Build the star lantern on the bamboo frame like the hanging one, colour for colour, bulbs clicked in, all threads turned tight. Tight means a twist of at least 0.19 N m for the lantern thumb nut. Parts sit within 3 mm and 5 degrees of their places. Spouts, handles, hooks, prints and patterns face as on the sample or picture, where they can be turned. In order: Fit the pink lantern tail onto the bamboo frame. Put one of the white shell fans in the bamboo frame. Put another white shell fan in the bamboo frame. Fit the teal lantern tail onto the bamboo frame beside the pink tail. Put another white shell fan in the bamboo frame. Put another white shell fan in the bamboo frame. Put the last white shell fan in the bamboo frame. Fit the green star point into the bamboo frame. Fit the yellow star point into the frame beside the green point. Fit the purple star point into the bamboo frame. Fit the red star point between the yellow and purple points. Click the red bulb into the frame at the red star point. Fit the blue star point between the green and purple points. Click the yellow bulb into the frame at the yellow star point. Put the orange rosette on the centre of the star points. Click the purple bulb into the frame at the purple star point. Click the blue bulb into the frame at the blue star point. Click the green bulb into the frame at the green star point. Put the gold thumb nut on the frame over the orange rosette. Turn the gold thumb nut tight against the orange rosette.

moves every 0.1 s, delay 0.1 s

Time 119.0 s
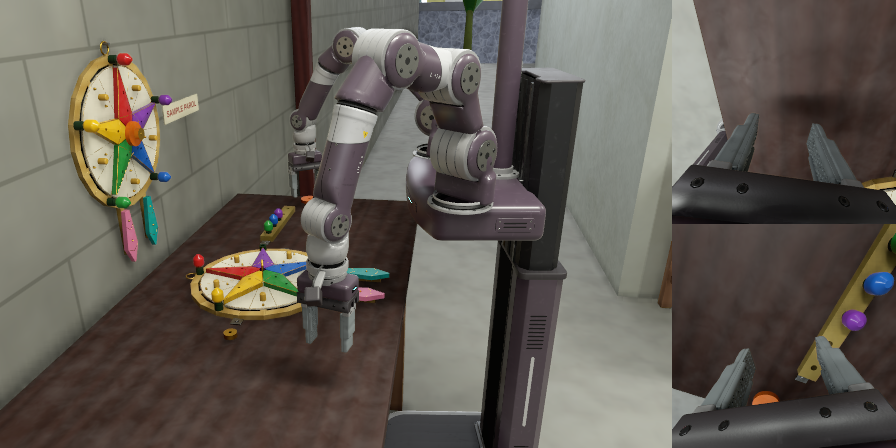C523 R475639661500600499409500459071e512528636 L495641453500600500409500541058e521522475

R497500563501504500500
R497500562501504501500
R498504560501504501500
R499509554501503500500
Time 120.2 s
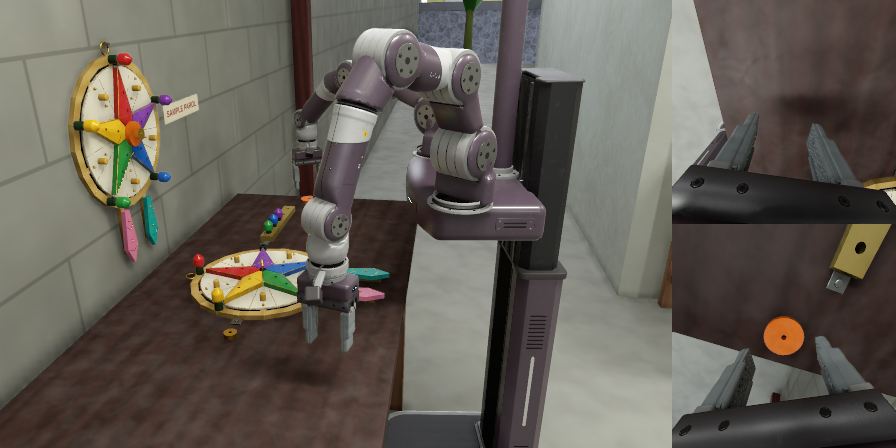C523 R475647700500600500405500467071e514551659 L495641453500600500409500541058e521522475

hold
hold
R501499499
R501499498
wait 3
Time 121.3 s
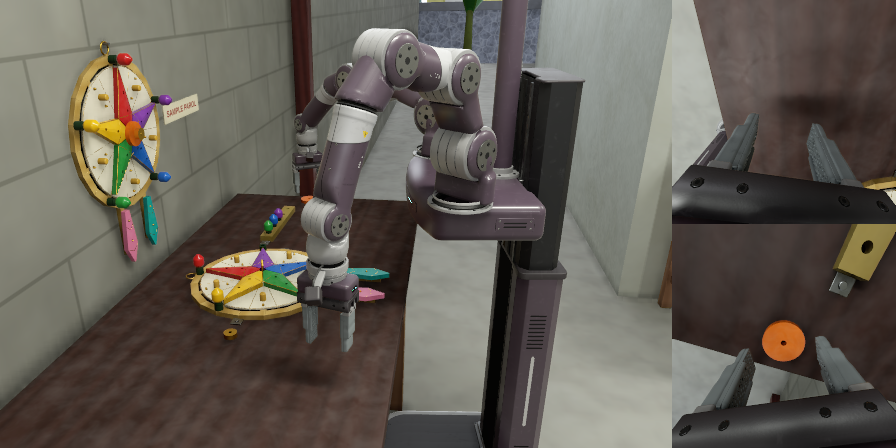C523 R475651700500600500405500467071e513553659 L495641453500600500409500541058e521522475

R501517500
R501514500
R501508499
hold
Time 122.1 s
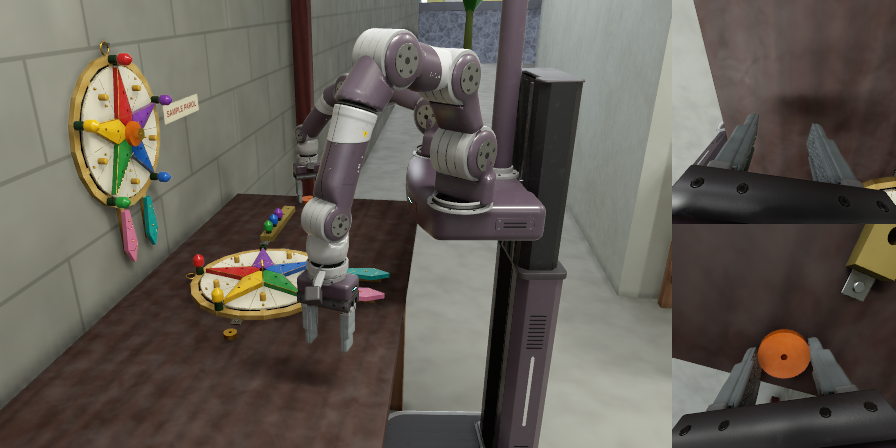C523 R475659700500600500405500467055e513560660 L495641453500600500409500541058e521522475

hold
R501499499500500500494
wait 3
R501489500
R501477500
R501461499
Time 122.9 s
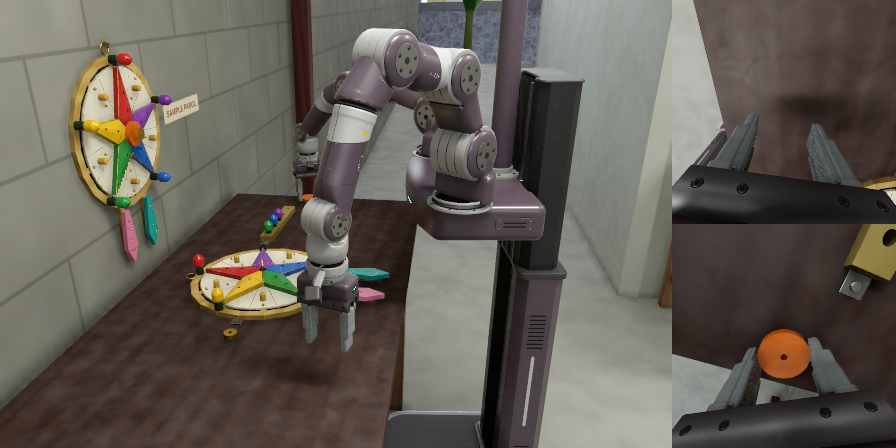C523 R475657700500600500405500467055e513559660 L495641453500600500409500541058e521522475

R500452493
R498460474
R495475454
R494488443
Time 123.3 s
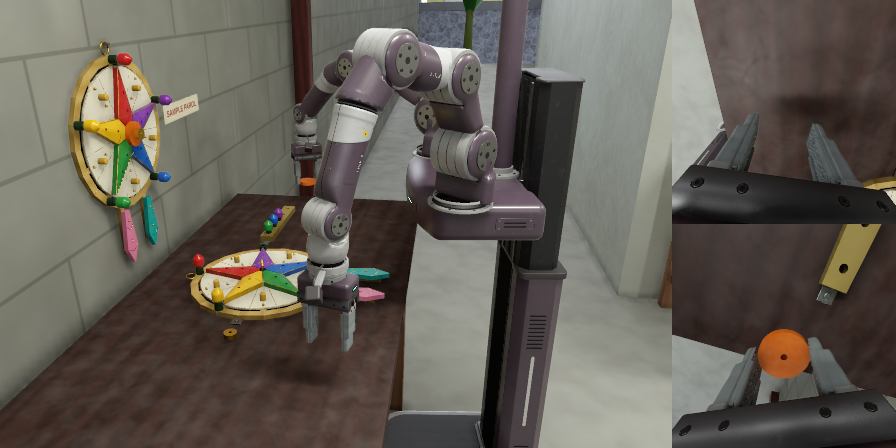C523 R474640693499600500405500467055e514544655 L495640453500600500409500541058e521522475

R494496439
R494500438
R494500438
R494500438
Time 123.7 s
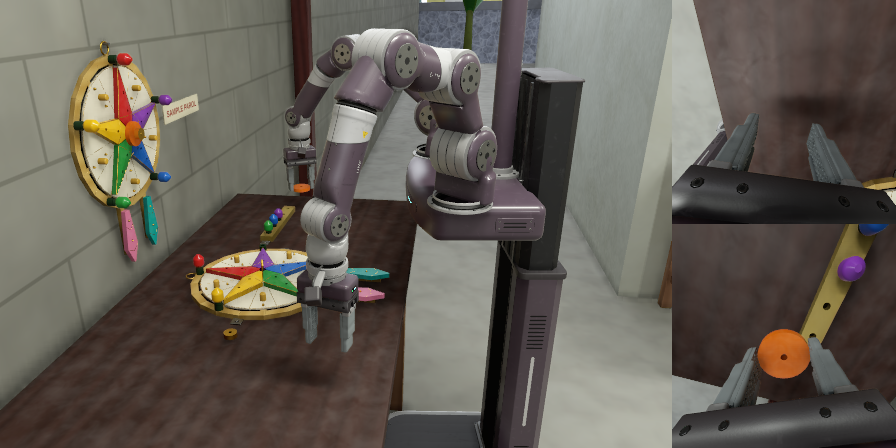C523 R469639667500600501405500467055e511533642 L495641453500600500409500541058e521522475

R493500438
R493500438
R493500438
R494500438
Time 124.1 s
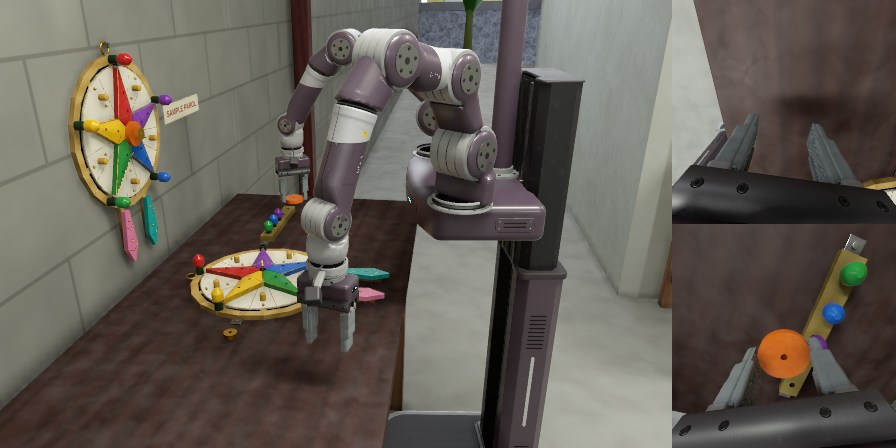C523 R465639640500600501405500467055e507529627 L495641453500600500409500541058e521522475

R494500439
R493500439
R493500438
R493500439
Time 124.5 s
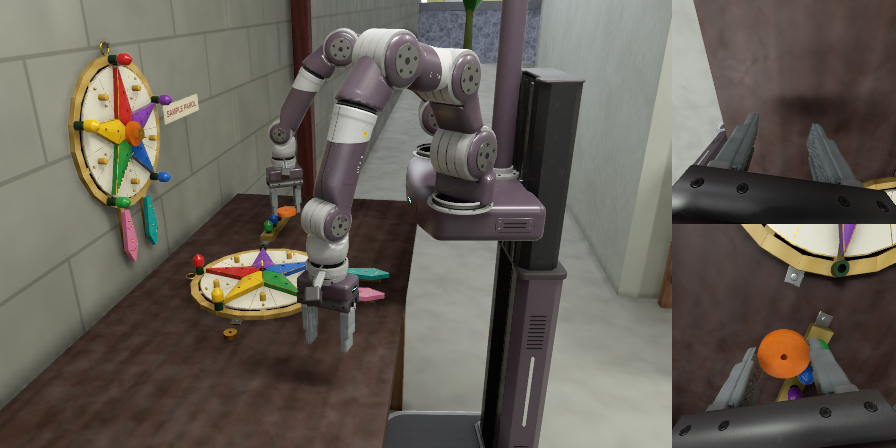C523 R461639614500600501405500467055e505528611 L495641453500600500409500541058e521522475

R493500438
R493501439
R493501439
R493500439
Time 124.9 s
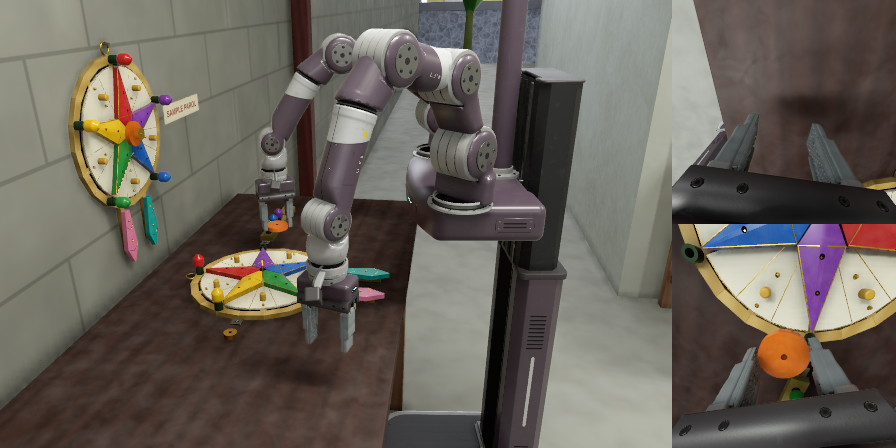C523 R457640588500600501405500467055e503530596 L495641453500600500409500541058e521522475

R494500439
R494500440499500500500
R494501443
R495500455
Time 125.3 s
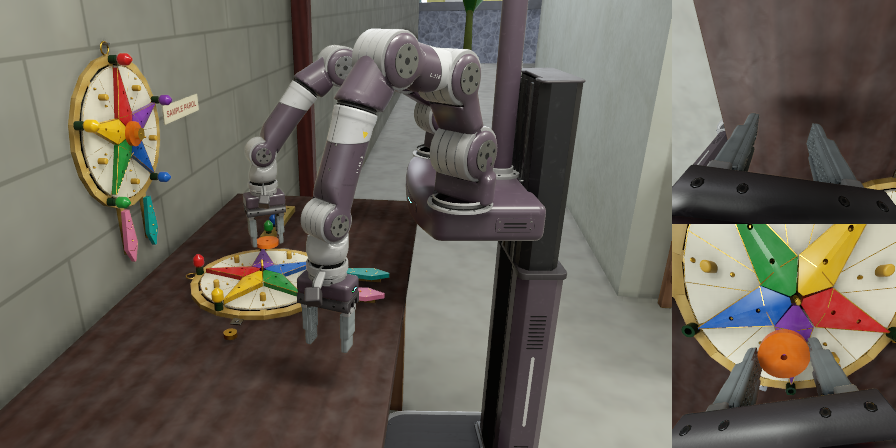C523 R453640562500600501405500468055e502535581 L495641453500600500409500541058e521522475

R497500470
R499500485
R500500497499500500500
hold
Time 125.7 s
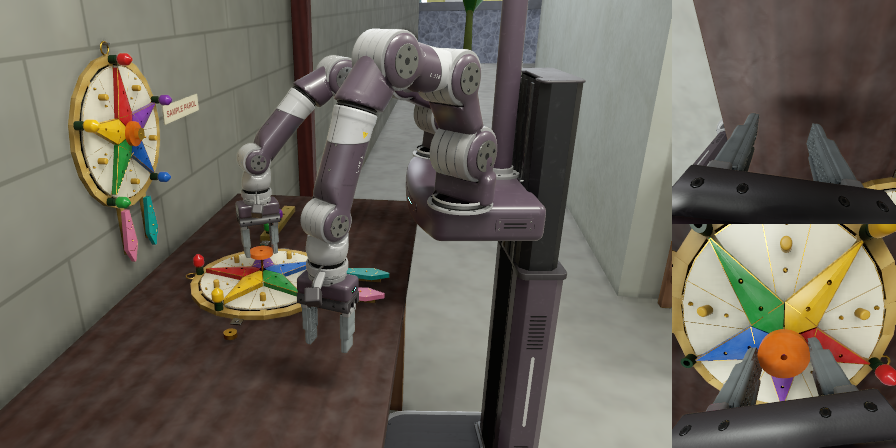C523 R451640551500600500405500468055e502541573 L495641453500600500409500541058e521522475

R501499501
hold
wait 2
R501499502
hold
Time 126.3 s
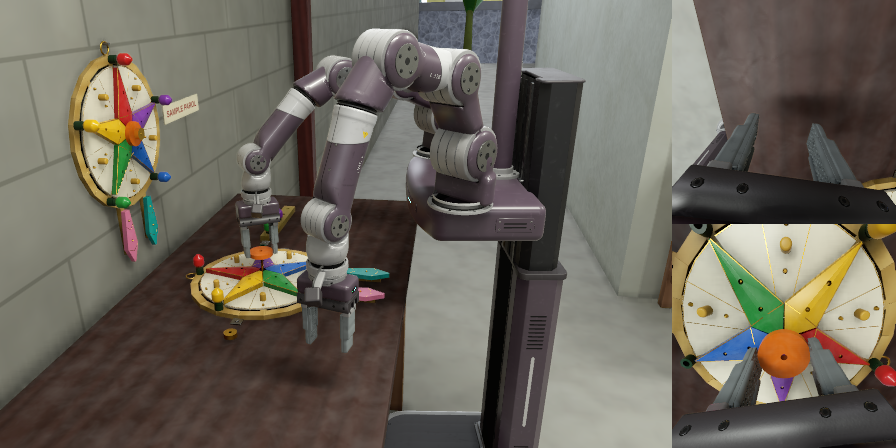C523 R451640551500600500405500467055e502541574 L495641453500600500409500541058e521522475

hold
hold
R501504501
R502509502
R502510502
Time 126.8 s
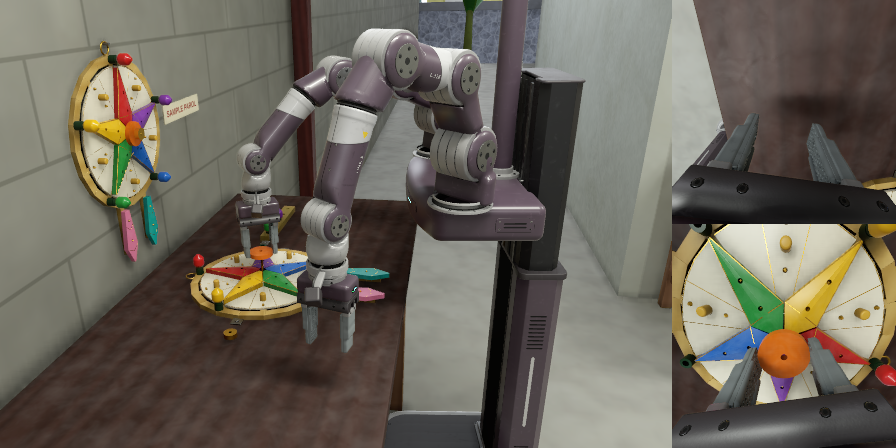C523 R451641551500600500405500468055e501541574 L495641453500600500409500541058e521522475

R501507501500500501500
R501506501
R501505501
R501503501
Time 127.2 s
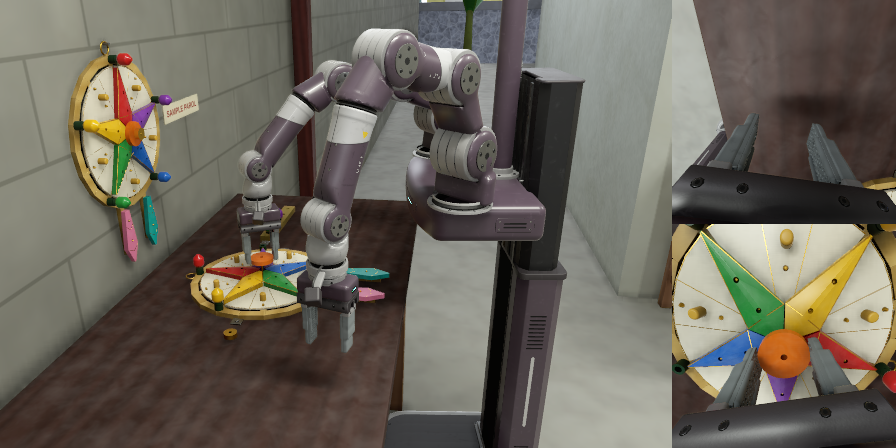C523 R452645551499600500405500467055e501544573 L495641453500600500409500541058e521522475

hold
hold
hold
R501503501
R501508501
